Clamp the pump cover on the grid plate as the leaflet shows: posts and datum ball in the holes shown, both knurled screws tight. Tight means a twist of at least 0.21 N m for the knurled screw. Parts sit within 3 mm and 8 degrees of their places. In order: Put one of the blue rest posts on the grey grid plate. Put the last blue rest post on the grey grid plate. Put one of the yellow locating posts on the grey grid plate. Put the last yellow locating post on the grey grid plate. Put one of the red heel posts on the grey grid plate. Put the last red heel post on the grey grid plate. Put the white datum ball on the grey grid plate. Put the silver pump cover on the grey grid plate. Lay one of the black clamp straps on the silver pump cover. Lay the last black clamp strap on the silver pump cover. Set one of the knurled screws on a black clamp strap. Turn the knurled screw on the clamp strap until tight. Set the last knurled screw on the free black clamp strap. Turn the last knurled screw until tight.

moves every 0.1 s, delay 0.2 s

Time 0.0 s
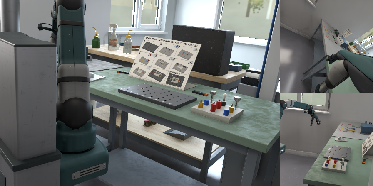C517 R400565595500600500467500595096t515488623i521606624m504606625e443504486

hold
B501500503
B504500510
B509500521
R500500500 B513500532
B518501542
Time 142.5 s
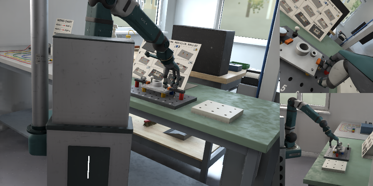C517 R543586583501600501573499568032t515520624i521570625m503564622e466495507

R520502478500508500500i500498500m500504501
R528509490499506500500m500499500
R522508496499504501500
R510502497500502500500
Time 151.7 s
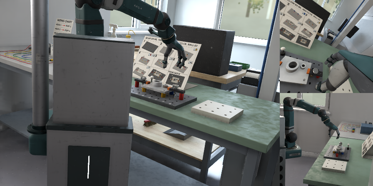C517 R543561579495599514587498548065t515507624i522586625m504587625e456496498

hold
hold
hold
hold
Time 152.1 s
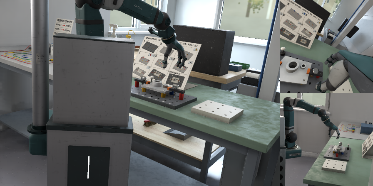C517 R543561579494599514588498548065t515507624i522586625m504587625e456496498

hold
hold
hold
hold
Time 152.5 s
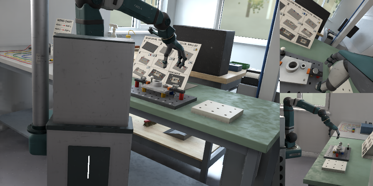C517 R543561579494599514588498548065t515507624i522586625m504587625e456496498

done
